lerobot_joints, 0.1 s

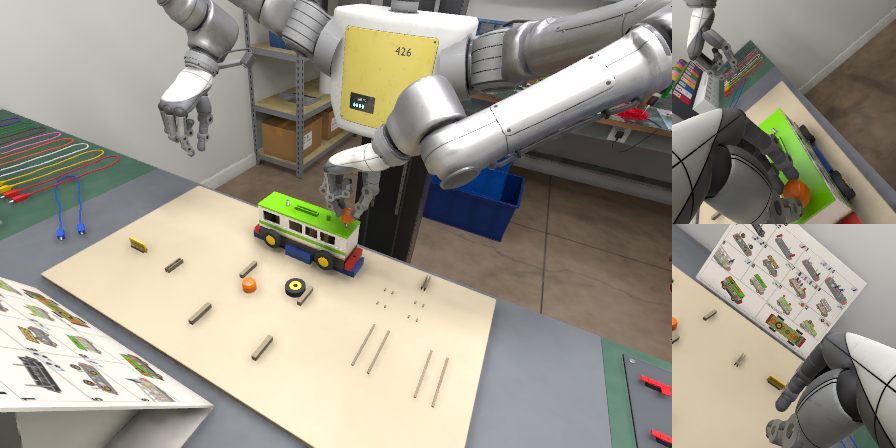R joints 117 89 -112 136 -113 58 -102, 471 -262 185, 0 0 -100, 100 0 0, 3, tips 16 37 134, 17 65 135, 7 47 80, -11 44 71. L joints 107 66 -119 121 -43 24 121, 453 82 149, 4 -2 -100, 4 100 -2, 14, tips 16 -35 134, 26 -67 136, 6 -63 135, -11 -47 60. Torso joints 650. Base. Camera 943 293 505, -73 -35 -59, -47 88 6
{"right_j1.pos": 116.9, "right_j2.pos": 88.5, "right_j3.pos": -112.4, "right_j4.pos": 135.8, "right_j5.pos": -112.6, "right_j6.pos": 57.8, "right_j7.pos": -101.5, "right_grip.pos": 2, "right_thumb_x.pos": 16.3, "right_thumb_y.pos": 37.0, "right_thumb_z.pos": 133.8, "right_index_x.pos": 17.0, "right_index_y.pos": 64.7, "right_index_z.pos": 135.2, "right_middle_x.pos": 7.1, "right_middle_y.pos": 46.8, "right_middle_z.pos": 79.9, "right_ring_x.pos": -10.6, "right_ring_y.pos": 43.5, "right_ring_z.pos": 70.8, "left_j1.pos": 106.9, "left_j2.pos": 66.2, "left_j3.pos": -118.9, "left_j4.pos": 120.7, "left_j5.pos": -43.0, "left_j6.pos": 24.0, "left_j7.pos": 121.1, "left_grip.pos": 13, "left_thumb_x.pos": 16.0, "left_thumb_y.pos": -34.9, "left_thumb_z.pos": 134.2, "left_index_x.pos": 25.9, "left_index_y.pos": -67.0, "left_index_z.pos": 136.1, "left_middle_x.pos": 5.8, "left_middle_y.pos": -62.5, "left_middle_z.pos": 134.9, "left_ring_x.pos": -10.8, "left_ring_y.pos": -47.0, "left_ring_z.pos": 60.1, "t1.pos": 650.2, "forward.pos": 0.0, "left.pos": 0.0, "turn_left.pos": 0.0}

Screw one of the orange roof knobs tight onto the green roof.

{"right_j1.pos": 116.8, "right_j2.pos": 88.5, "right_j3.pos": -112.4, "right_j4.pos": 135.8, "right_j5.pos": -112.6, "right_j6.pos": 57.8, "right_j7.pos": -101.5, "right_grip.pos": 3, "right_thumb_x.pos": 16.7, "right_thumb_y.pos": 37.1, "right_thumb_z.pos": 133.8, "right_index_x.pos": 16.9, "right_index_y.pos": 64.6, "right_index_z.pos": 135.2, "right_middle_x.pos": 7.0, "right_middle_y.pos": 46.8, "right_middle_z.pos": 79.8, "right_ring_x.pos": -10.6, "right_ring_y.pos": 43.7, "right_ring_z.pos": 70.5, "left_j1.pos": 106.6, "left_j2.pos": 66.0, "left_j3.pos": -119.0, "left_j4.pos": 120.6, "left_j5.pos": -43.1, "left_j6.pos": 23.6, "left_j7.pos": 121.0, "left_grip.pos": 0, "left_thumb_x.pos": 16.0, "left_thumb_y.pos": -47.9, "left_thumb_z.pos": 130.2, "left_index_x.pos": 23.9, "left_index_y.pos": -56.8, "left_index_z.pos": 133.0, "left_middle_x.pos": 5.9, "left_middle_y.pos": -57.8, "left_middle_z.pos": 132.7, "left_ring_x.pos": -10.8, "left_ring_y.pos": -47.0, "left_ring_z.pos": 60.1, "t1.pos": 650.3, "forward.pos": 0.0, "left.pos": 0.1, "turn_left.pos": 0.0}
